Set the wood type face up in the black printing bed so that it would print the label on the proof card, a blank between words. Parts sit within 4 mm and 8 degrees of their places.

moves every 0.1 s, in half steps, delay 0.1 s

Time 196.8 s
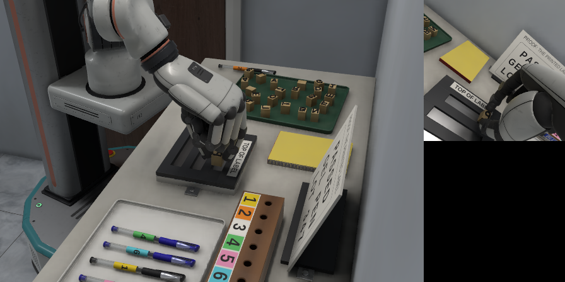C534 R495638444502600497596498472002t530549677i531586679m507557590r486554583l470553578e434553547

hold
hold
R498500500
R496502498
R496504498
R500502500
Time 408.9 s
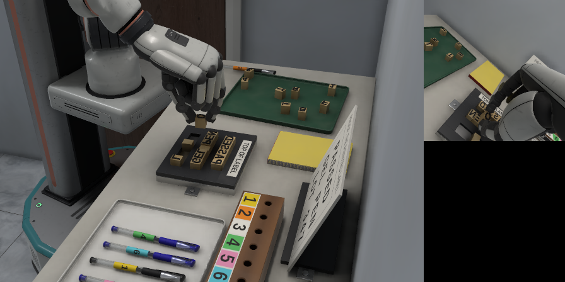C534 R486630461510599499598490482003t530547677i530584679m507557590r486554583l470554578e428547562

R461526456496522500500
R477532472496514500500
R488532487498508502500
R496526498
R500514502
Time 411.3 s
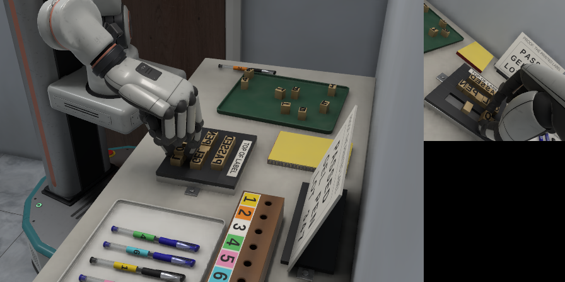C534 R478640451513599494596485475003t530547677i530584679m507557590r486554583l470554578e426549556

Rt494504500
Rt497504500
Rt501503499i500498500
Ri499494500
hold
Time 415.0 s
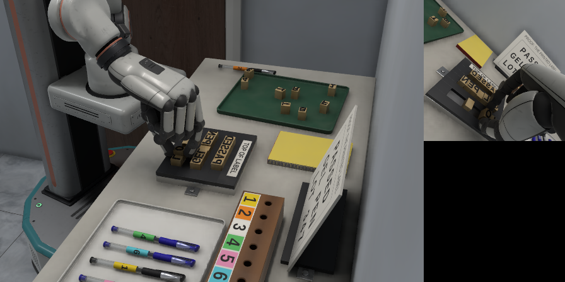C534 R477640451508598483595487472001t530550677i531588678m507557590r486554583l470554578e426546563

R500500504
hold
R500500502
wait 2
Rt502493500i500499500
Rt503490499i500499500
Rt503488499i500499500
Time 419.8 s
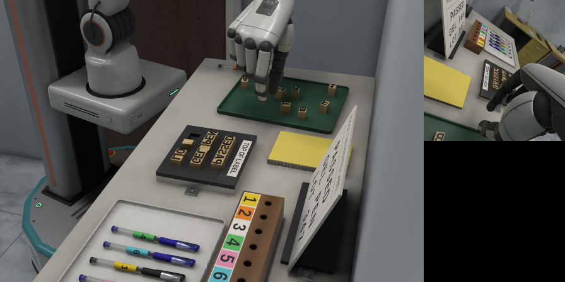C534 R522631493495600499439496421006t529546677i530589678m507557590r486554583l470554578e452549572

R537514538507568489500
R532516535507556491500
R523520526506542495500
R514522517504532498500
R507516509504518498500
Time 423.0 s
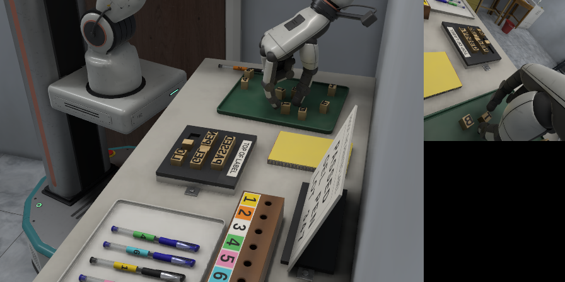C534 R533643504498600501403499476010t529542677i530589678m507557590r486554583l470554578e474564562

hold
hold
Rt500505500i500494500
hold
Ri500496500
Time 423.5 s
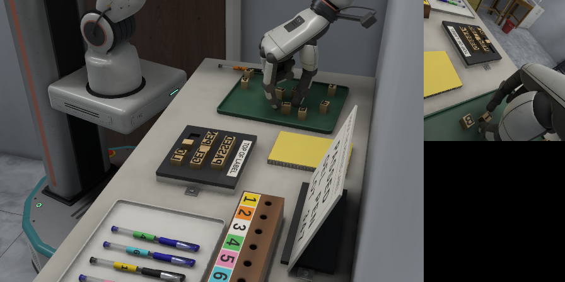C534 R533644504499600501403499476006t529544677i530586678m507557590r486554583l470554578e474564562

Rt499503500
Rt499505499i499498500
Rt498506499
Rt499507499i499496500
R498500500i500495499
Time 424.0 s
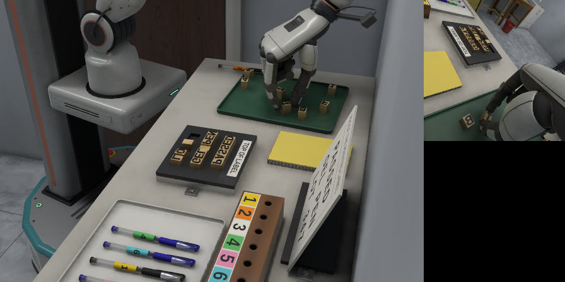C534 R533644504499600501403499476003t527548677i529586679m507557590r486554583l470554578e474564562

Rt502505498i500494498
hold
hold
hold
R496480500501500494500
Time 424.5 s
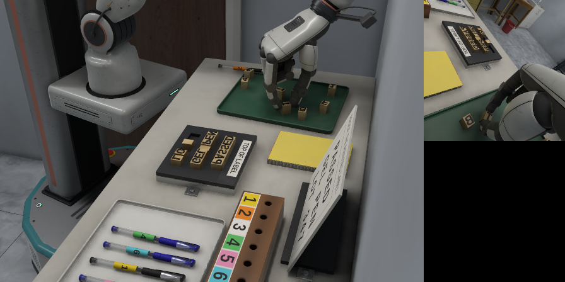C534 R533644504499600501403499476002t528548677i530585678m507557590r486554583l470554578e474564562

R494462499503496488500
R485446492503476492500
R478444482502454498500
R464454470498434502500
R453468461494420505500
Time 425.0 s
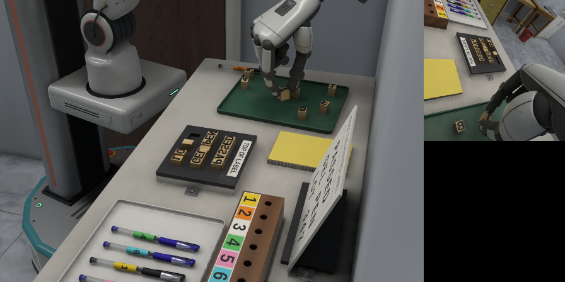C534 R530633501503600504412504453002t528548677i530585678m507557590r486554583l470554578e465557565

R451480459493414505500
R453488461491414505500
R454492465490416503500
R456494467494418501500
R458496469496422498500
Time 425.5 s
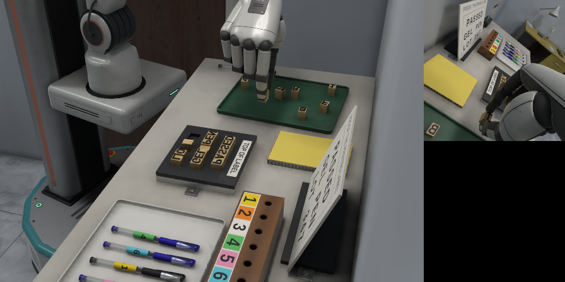C534 R518629490498600499473498404002t528548677i530585678m507557590r486554583l470554578e440545577

R460498470496428496500
R463498472498436496500
R463496472498446498500
R462498470498454498500
R462498468498462496500
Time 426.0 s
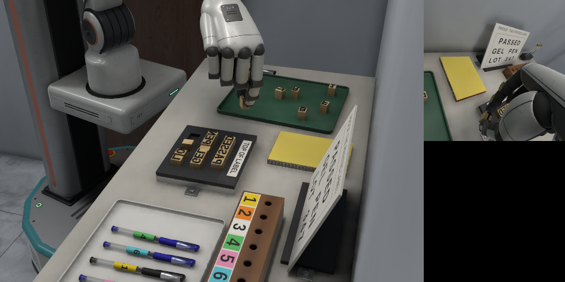C534 R508629482499600497534498406002t528548677i530585678m507557590r486554583l470554578e424543587

R462498468500466496500
R460498468500468498500
R460500464498470498500
R460500464498470498500
R460500466500468500500
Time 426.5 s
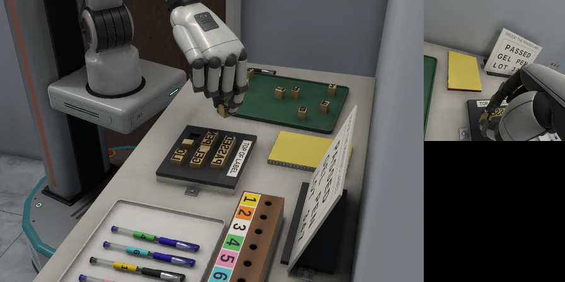C534 R497629472502600496562496422002t528548677i530585678m507557590r486554583l470554578e423543587

R458502467500466500500
R458504465500464498500
R457506463500460498500
R455508461500454500500
R455516463500454500500
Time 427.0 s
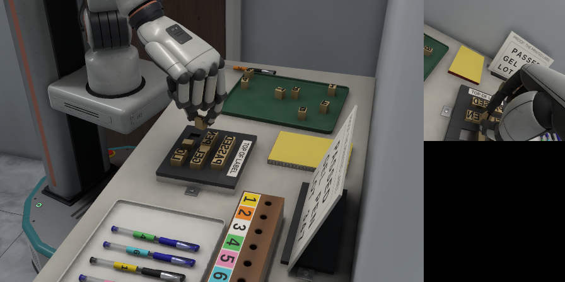C534 R486630463504600497585495448002t528548677i530585678m507557590r486554583l470554578e426544576

R464526470500458498500
R476532481500468500500
R489532493502484502500
R496524500
R500512502
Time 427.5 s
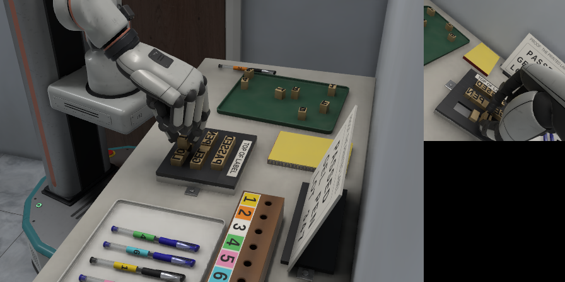C534 R479637457505600499596495474002t528548677i530585678m507557590r486554583l470554578e427547560

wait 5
R500498502
hold
hold
R500500500498498498500
R498504498496496498500
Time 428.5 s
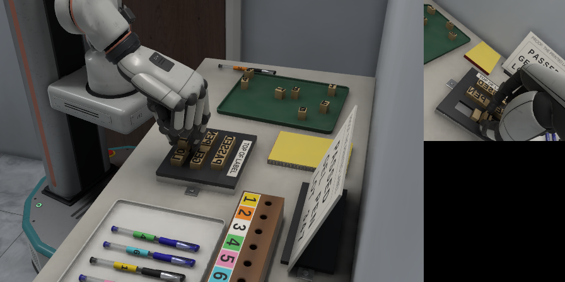C534 R480638457505600499596495474002t528548677i530585678m507557590r486554583l470554578e427547560

R498504498
R500502500
R502502500
R500504502500500498500
R498502500499500494500
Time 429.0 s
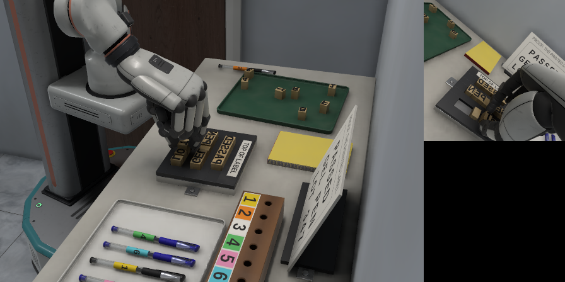C534 R480639456505600497597494475002t528548677i530585678m507557590r486554583l470554578e427548559

R494502499497500490500
R494504497497500492500
R495504494498500496500
hold
hold
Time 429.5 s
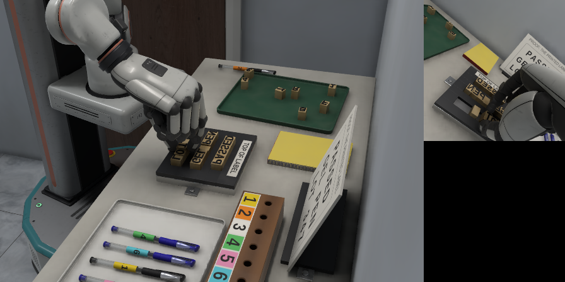C534 R479640455511599495596488476002t528547677i530585678m507557590r486554583l470554578e426548558

hold
Rt504493500i500499500
Rt507490500i500499500
Rt508488499i500501500
Rt502496500i500501500
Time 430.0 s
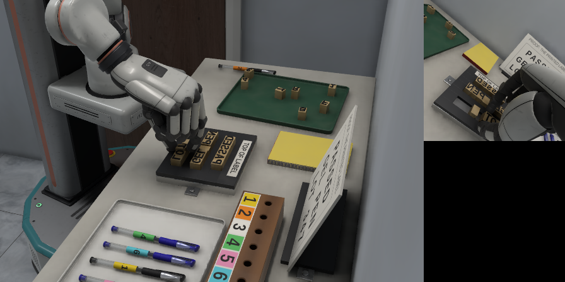C534 R479640455511599495596488476008t532542677i530584678m507557590r486554583l470554578e426548558

Rt496503500i500501500
Rt494506501i500501500
Rt495504501
hold
Rt499501500
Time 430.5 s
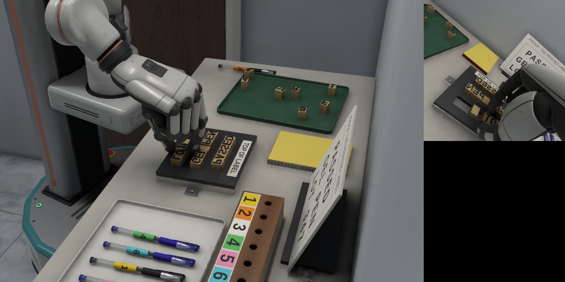C534 R479640455511599495596488476009t530541677i530586678m507557590r486554583l470554578e426548558

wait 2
R500496502
R500490502
R500476502
R501464506500498500500
R512462531500490500500
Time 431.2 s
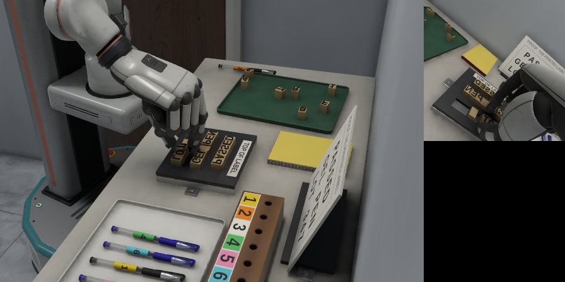C534 R479637455511599495596488476008t529542677i530586678m507557590r486554583l470554578e426548559

R527470561500482500500
R538480588500472500500
R544488604502464502500
R549494609502458502500
R549498609502454502500
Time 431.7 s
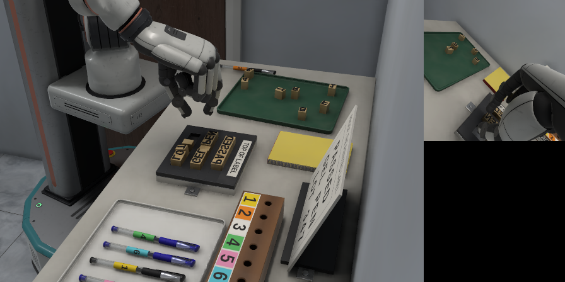C534 R488631476511599497599489500008t529542677i530586678m507557590r486554583l470554578e426545569

R547500609504452502500
R549500611504450502500
R549498609504450502500
R549498611504450502500
R551500611504450502500
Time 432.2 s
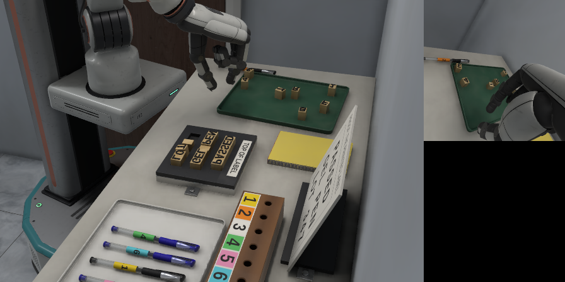C534 R501631506509600501590491544008t529542677i530586678m507557590r486554583l470554578e427544576

R549502609504454500500
R546504605504458500500
R543506598504462500500
R538510582504472502500
R530514567502478500500
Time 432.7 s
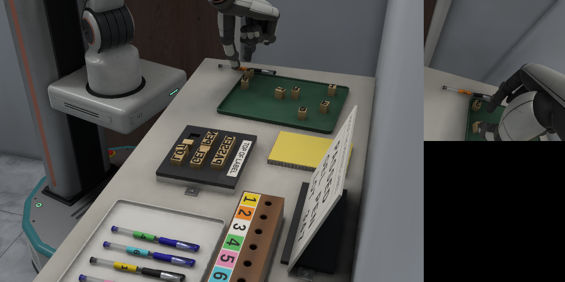C534 R514632534506600505566492575008t529542677i530586678m507557590r486554583l470554578e429543580

R520520548502484500500
R511522529502490498500
R506516513
hold
R498500500502500500500
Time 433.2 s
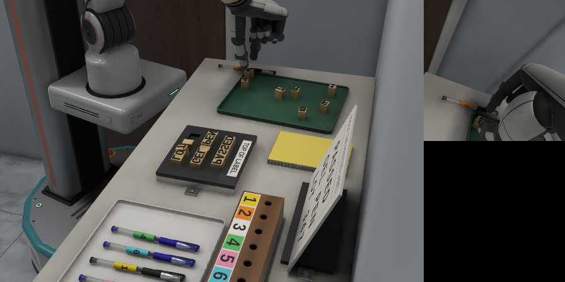C534 R518637543506600506558492581008t529542677i530586678m507557590r486554583l470554578e430543580

hold
R500496498
R500482498
R495468494500502500500
R482464470498510500500
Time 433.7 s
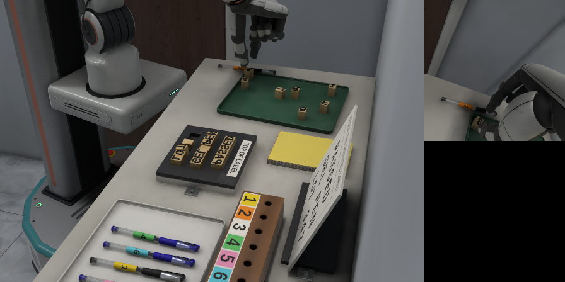C534 R518634543505600507558492581008t529542677i530586678m507557590r486554583l470554578e430544580

R469472441496520502500
R458482416494530505500
R452490401495538507500
R450496395493542509500
R448500395493546511500
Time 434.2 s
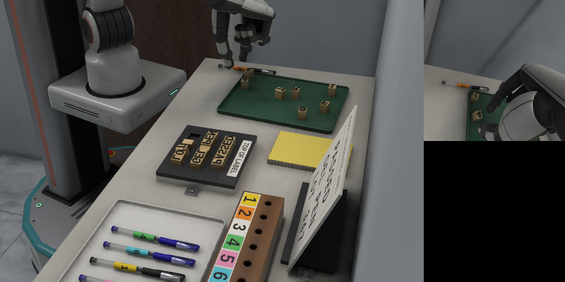C534 R508629523503600502577496564008t529542677i530586678m507557590r486554583l470554578e428543580

R448500395491550511500
R449498393491552511500
R449498391493552513500
R449500389493552513500
R449500391493550513500
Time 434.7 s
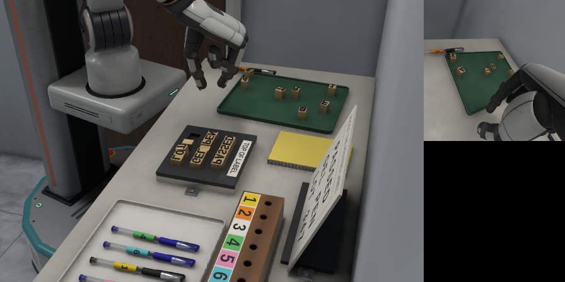C534 R493629493492600500597508521008t529542677i530586678m507557590r486554583l470554578e428544576

R450500395495548513500
R452502397495542513500
R454504401495538511500
R462506416497530508500
R468510433497522506500
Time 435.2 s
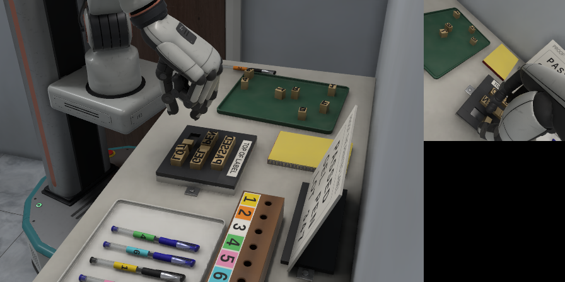C534 R480629465483598504597518481008t529542677i530586678m507557590r486554583l470554578e430546564

R478514450496516504500
R486516469498510502500
R494512487
hold
hold
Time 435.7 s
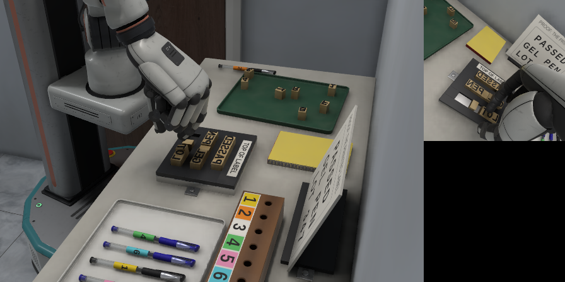C534 R475633455481598506594520471008t529542677i530586678m507557590r486554583l470554578e430549556

R500498502498500500500
R500498502
Rt499502500i500502500
hold
hold
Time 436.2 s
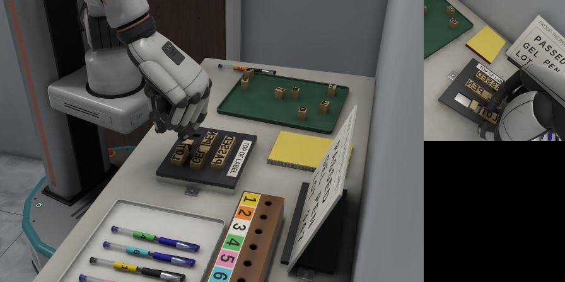C534 R475633455481598505593520471008t529543677i530587678m507557590r486554583l470554578e430549556

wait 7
R500506500
R500514500
R500516500
R500512502
R500508502
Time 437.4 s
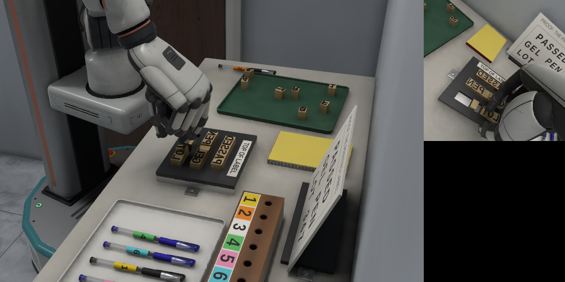C534 R475635455481598505593520471007t528544677i530588678m507557590r486554583l470554578e431549555

R500506502
hold
R500502502
hold
R498500502i501501500
R498496502i501502500
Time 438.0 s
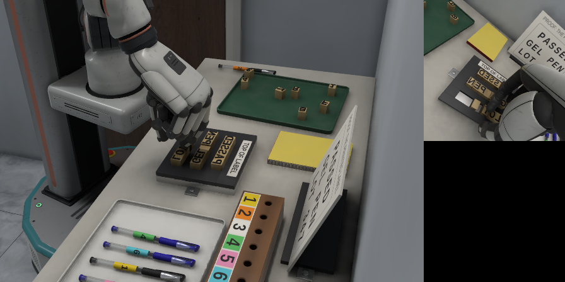C534 R476637455481598505593520471007t528544677i530587678m507557590r486554583l470554578e431549555

R498492502i501503500
R500484500i500502500
R500476500i499499500
R498468502
R498466502
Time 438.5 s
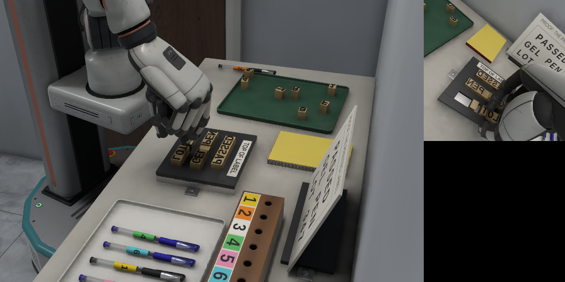C534 R476634455481598505593520471008t528544677i530590678m507557590r486554583l470554578e431549556

R500478502
R500492502
hold
hold
R506500517500496500500
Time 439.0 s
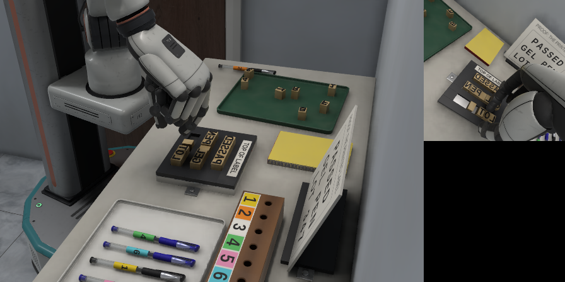C534 R476630455481598505593520471007t528544677i530588678m507557590r486554583l470554578e430549556

R516500536500490498500
R525502556498484496500
R532504571497478494500
R538504588499470492500
R543504598501462492500
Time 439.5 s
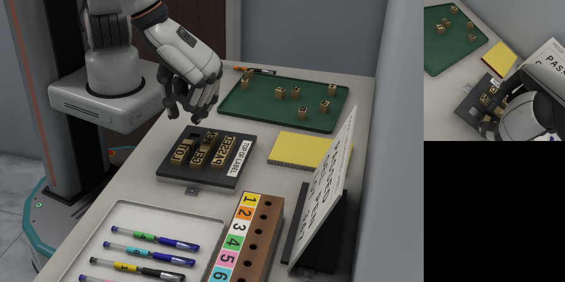C534 R482631469483599501597517485007t528544677i530588678m507557590r486554583l470554578e430546564

R546506601503456490500
R546508603503454490500
R546506605505452489500
R546506603507450487500
R546508599509450487500
